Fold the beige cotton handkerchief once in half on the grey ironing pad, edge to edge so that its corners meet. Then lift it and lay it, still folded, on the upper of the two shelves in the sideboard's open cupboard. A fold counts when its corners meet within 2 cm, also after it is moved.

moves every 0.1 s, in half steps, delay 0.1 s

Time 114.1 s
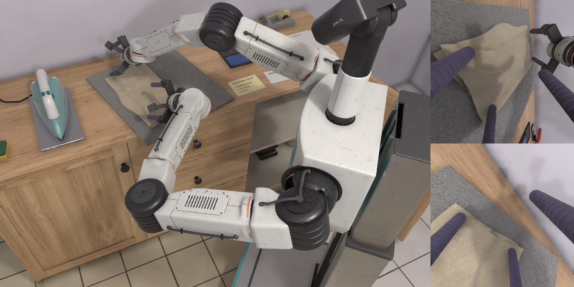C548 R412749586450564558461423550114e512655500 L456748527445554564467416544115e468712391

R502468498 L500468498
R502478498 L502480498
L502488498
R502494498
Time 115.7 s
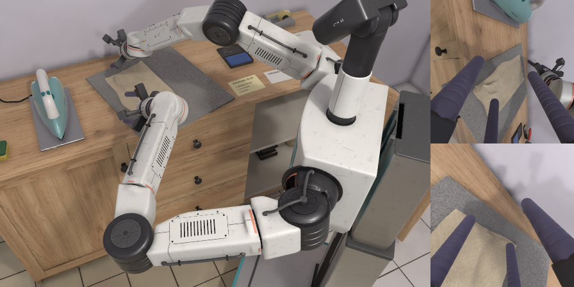C548 R412743585454564561464423553086e513651501 L438727492445557561464418544081e463700358

R501520484502524498500 L454488404498496498500
R501518486502522498491 L456488404500496498500
R504514490500518498500 L456490404
R504508492500512500500 L456488404498498498500
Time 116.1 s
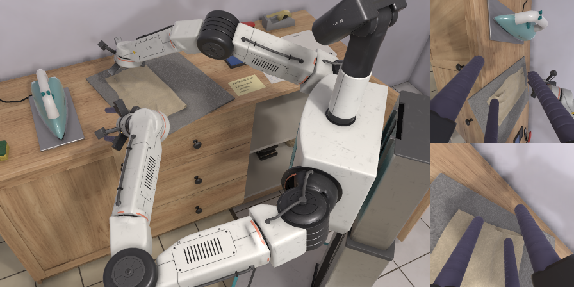C548 R411748582465564568471423557060e509659496 L429724473445558559461419543081e467698337

R504502496500506500500 L454488406498496496500
L456488408
L458490412498498498500
L462490420498498498500
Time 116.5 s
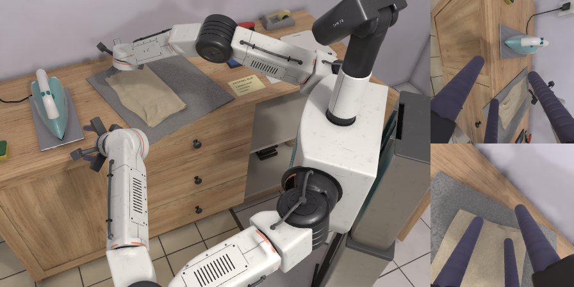C548 R411749581470564570474424559060e509661496 L418722451445560558459420543081e475696319

L471492439498498498500
L482494461
L493496482
hold
